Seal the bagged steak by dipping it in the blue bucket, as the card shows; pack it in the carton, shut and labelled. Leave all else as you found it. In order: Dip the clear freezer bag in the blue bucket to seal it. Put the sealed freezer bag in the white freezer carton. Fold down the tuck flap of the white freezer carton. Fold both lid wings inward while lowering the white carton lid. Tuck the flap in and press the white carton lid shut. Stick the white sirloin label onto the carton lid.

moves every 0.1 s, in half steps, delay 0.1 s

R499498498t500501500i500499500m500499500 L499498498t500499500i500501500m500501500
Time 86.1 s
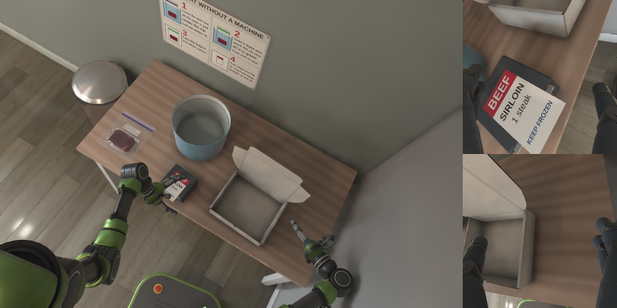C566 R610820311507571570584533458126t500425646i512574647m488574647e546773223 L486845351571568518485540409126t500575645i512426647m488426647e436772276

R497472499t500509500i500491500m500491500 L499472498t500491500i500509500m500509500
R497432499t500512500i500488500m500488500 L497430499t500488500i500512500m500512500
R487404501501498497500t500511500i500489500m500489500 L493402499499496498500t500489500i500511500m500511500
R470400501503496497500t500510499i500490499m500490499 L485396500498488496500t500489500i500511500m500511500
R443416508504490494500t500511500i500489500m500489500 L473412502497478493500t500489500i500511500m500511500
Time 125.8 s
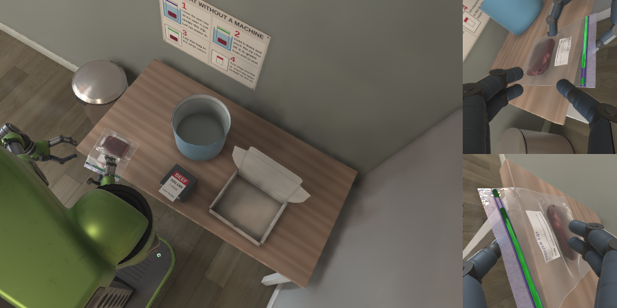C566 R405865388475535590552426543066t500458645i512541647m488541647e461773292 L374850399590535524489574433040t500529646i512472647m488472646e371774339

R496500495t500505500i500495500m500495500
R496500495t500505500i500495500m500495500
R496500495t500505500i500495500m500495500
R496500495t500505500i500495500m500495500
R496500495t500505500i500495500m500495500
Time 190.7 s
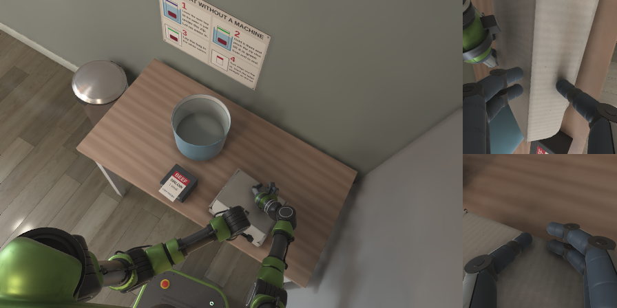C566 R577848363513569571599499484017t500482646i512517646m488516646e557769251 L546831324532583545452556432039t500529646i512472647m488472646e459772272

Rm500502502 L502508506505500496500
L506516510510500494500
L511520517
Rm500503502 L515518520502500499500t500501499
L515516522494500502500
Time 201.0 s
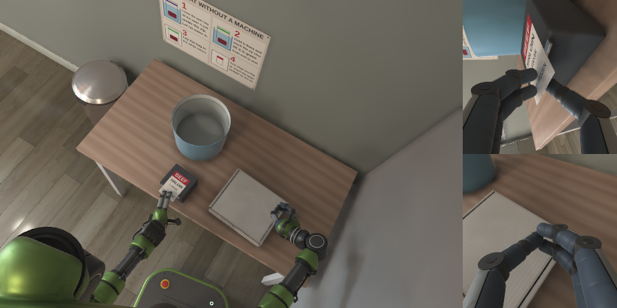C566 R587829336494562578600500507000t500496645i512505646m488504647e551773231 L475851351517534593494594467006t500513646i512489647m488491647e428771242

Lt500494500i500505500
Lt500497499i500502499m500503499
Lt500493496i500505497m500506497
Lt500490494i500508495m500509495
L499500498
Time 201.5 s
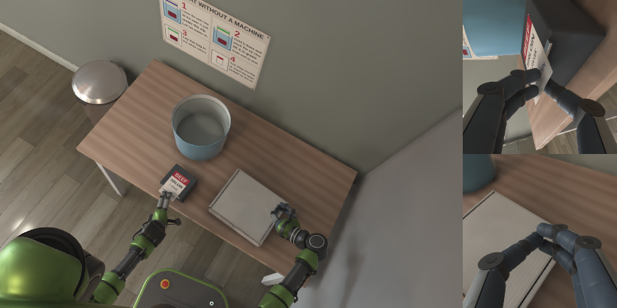C566 R587829336494562578600500507000t500496645i512505646m488504647e551773231 L475851351517534593494594467000t500509646i512493647m488493647e428770242

Lt500489496i500508497m500509496
Lt500490496
hold
Lm500510496
hold
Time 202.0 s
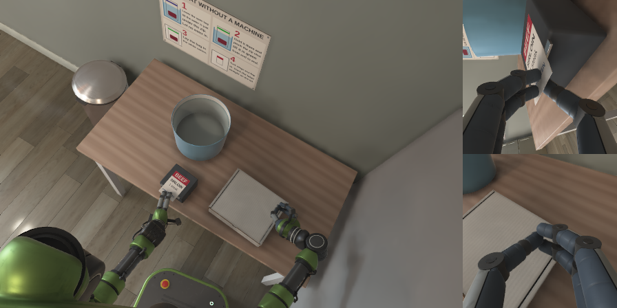C566 R587829336494562578600500507000t500496645i512505646m488504647e551773231 L475851351517534593494594467000t500507645i512494647m488493647e428770242

hold
hold
L498484496
L498470494
L497452493
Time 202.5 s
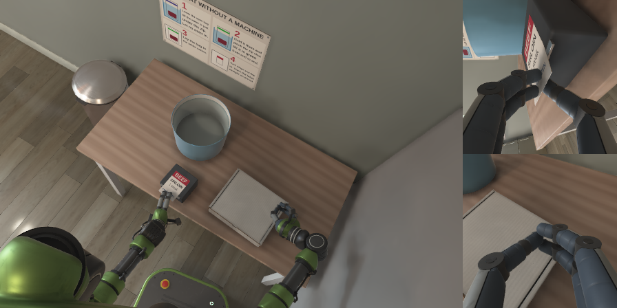C566 R587829336494562578600500507000t500496645i512505646m488504647e551773231 L475849351517534593494594467000t500507645i512494646m488493647e428770242

L494442492
L500428494
L506424493
L527432493
L552450490
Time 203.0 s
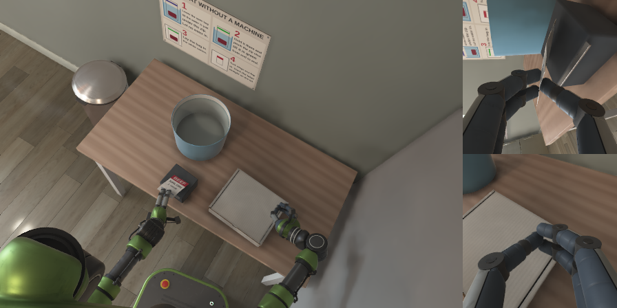C566 R587829335494562579600500507000t500496645i512505646m488504647e551773231 L475836350517534592494594466000t500507645i512494647m488494646e425768237

L583472487
L606488485
L618498482
L622500480
L624500480499500498500
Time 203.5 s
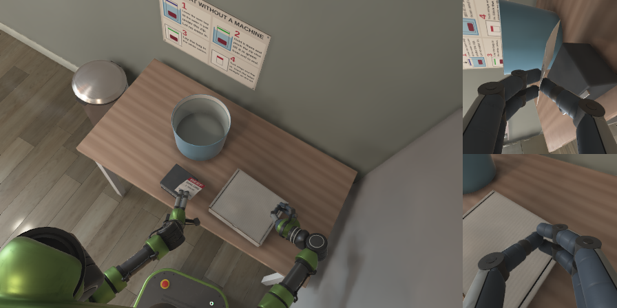C566 R587829336494562578600500507000t500496645i512505646m488504647e551773231 L495831347516534593494594467000t500507645i512494647m488494646e423770247

L624500480
L624502480
L624502482500500500500
L624502482
L624500482
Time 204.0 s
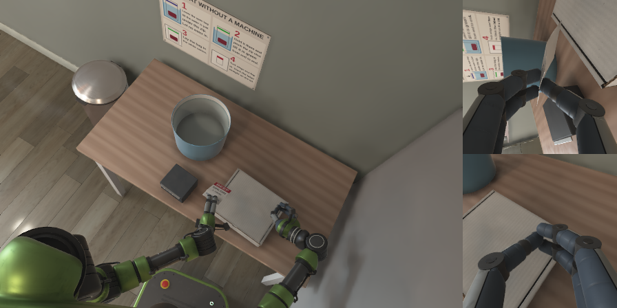C566 R587829336494562578600500507000t500496645i512505646m488504647e551773231 L523832343516533593494594467000t500507645i512494647m488494646e437774261

L622500480
L622500480
L622500480
L615500481497498499500
L581498486
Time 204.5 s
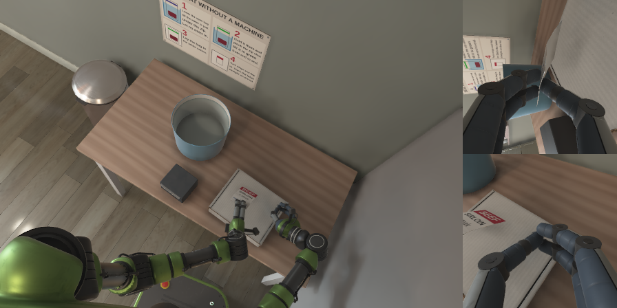C566 R587829336494562578600500507000t500496645i512505646m488504647e551773231 L550832339516533593494594467000t500507645i512494647m488494646e460772269

hold
L507500497
L496500500500502500500
hold
Lt500492496i500508496
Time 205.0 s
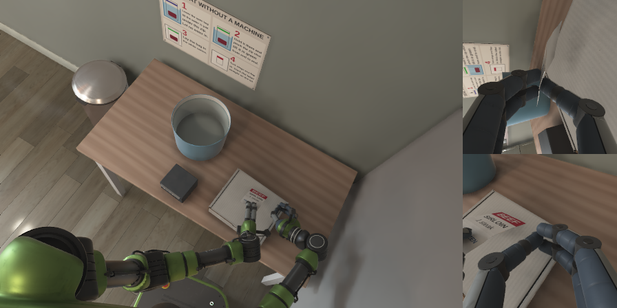C566 R587829336494562579600500507000t500496645i512505646m488504647e551773231 L558832338515534593495594466000t500507645i512494647m488494646e471769271

hold
L499498498
hold
hold
hold
hold
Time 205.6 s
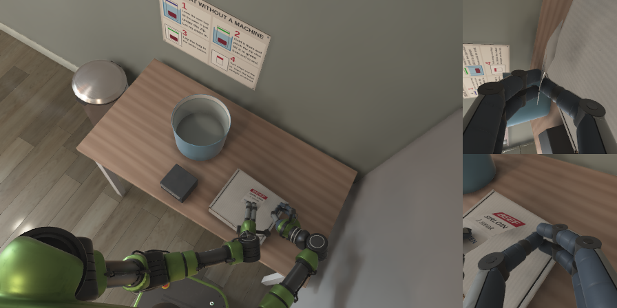C566 R587829336494562579600500507000t500496645i512505646m488504647e551773231 L558832338516534593494594466000t500507644i512494646m488494646e471769271

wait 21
Lt500493497
hold
hold
hold
hold
hold
hold
R485506511496488500500 L497508499503504512500
R471514525493478499500 L497516499504506526500
R463522537490470496500 L500526500505508533500
R460526540488468496500 L500530500503506529500
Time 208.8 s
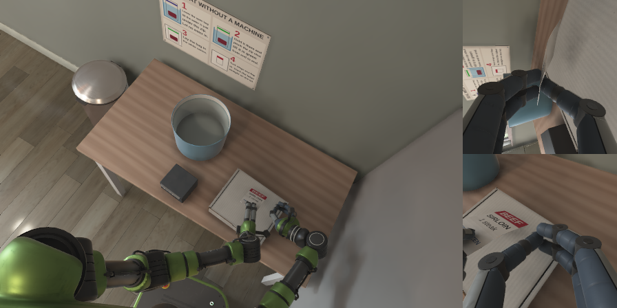C566 R585830337490563577599500513000t500496645i512505646m488504647e553773234 L557834338515534593488594468000t500507645i512495646m488494646e473768271

R460524540488468496500 L497536497499504520500
R459524538488468496500 L493536492496502510500
R458522539487470495500 L488536487492500507500
R459524536488470496500 L487534484488500507500
R461528531490476496500 L489532485481500512500
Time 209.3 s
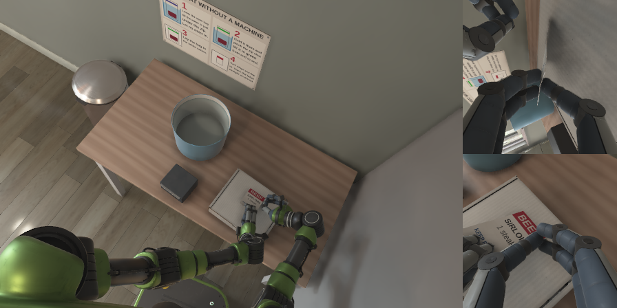C566 R577836346475570567593499536000t500496645i512505646m488504647e561769247 L557842337513536592473591468000t500507645i512495646m488494646e480765273

R466536523492482497500 L490528487476500516500
R470546512495488498500 L493516492481500512500
R476548505
R483544501 L497500497496498502500
R490534497
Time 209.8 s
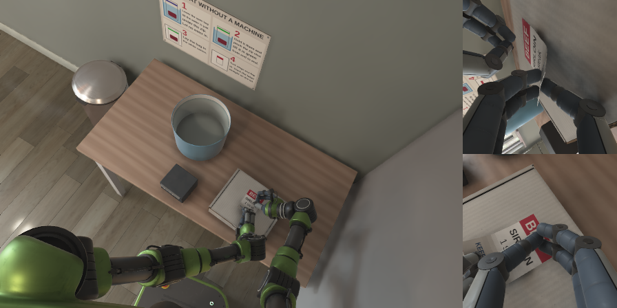C566 R570845351468574559588500548000t500496645i512505646m488504647e565764259 L556847335509549587466583457000t500507645i512494646m488495646e483763274

R495520498 L497498497
hold
Rt500503499m500499500
hold
hold
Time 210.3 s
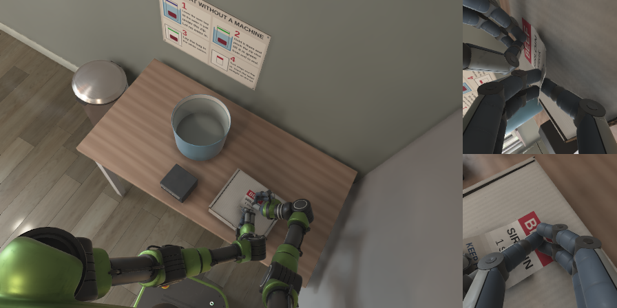C566 R569849351468574559587499548000t500495645i512505646m488503645e566762262 L555847335508549587466583456000t500507645i512494646m488495646e484763275

L497496499t500496499i500504498m500505498
L497494499t500501500i500500501m500501500
Lt500502500i500498500m500498500
Rt500502499 L497496499t500503500i500497500m500497500
L495494498497500503500t500504500i500496500m500495500
